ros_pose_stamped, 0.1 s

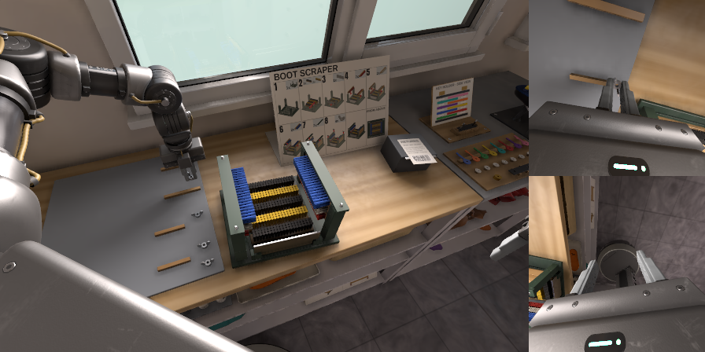R 422 -305 225, 0 0 -100, -44 -90 0, 68. L 499 426 58, 0 0 -100, 67 -75 0, 13. Base. Camera 123 30 631, 61 25 -76, 38 -93 0
right_pose: {position: {x: 0.4222, y: -0.3051, z: 0.2250}, orientation: {x: 0.974, y: -0.225, z: 0.001, w: 0.001}}
right_gripper: {position: 0.0681}
left_pose: {position: {x: 0.4992, y: 0.4259, z: 0.0581}, orientation: {x: 0.934, y: 0.357, z: 0.000, w: 0.002}}
left_gripper: {position: 0.0130}
base: {forward: 0.0000, left: 0.0000, turn_left: 0.000}

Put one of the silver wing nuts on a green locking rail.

right_pose: {position: {x: 0.4218, y: -0.3057, z: 0.2251}, orientation: {x: 0.974, y: -0.225, z: 0.001, w: 0.000}}
left_pose: {position: {x: 0.4987, y: 0.4132, z: 0.1190}, orientation: {x: 0.939, y: 0.344, z: 0.000, w: 0.002}}
left_gripper: {position: 0.0002}
